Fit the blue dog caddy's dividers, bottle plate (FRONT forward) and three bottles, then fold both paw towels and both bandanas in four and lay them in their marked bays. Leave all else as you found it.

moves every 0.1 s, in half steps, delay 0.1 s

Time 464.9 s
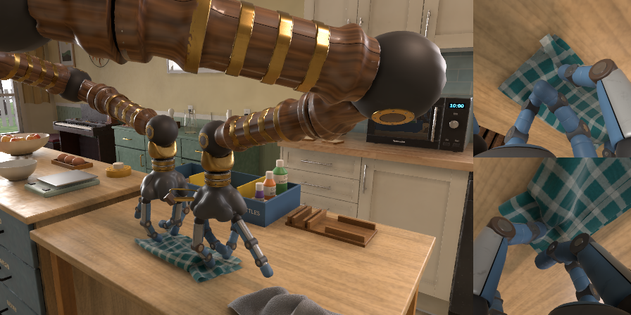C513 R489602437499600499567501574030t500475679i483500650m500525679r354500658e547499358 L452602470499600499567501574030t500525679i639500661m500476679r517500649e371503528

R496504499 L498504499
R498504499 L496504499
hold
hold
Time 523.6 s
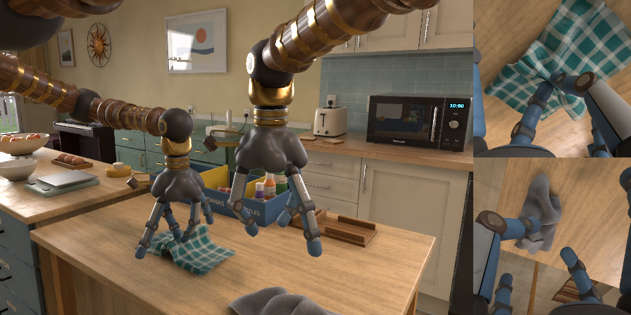C513 R515564399500600500584500554047t500465679i616500677m500532678r384500677e538463302 L464596455500600500419500558000t500510680i629500671m500490679r384500677e382519519

L496480499
L498482499
L498484499e505488503
L498484499e505488503
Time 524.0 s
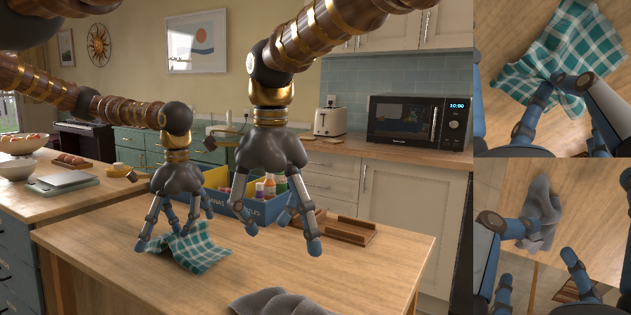C513 R515564399500600500584500554047t500465679i616500677m500532678r384500677e538463302 L464592455500600500419500558000t500510680i629500671m500490679r384500677e383517520

L498488499e503492503
L498492499
hold
hold
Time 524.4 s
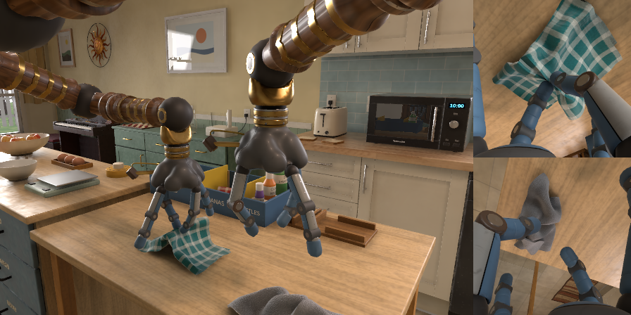C513 R515564399500600500584500554047t500465679i616500677m500532678r384500677e538463302 L464590455500600500419500558000t500510680i629500671m500490679r384500677e383516520

hold
Lt500483489i506500496m500525482r503500501
Lt500489492i501500499m500507495r505500501
Li498500501r506500502
Li497500502m500509494r506500502
Li502500499r507500502
Lt500492495
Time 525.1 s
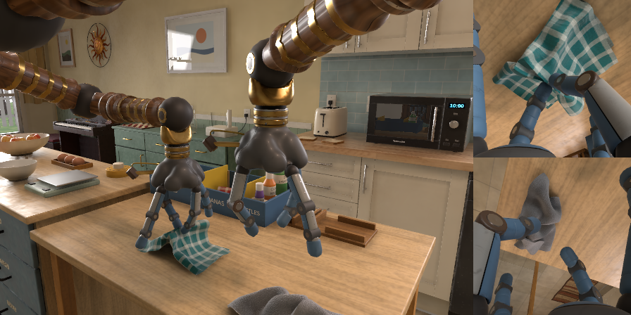C513 R515564399500600500584500554047t500465679i616500677m500532678r384500677e538463302 L464590455500600500419500558000t500507677i625500673m500487680r390500679e383516520

Li502500499m500512493r505500501
Li498500501r504500500
Lr504500500
Li501500499r504500500
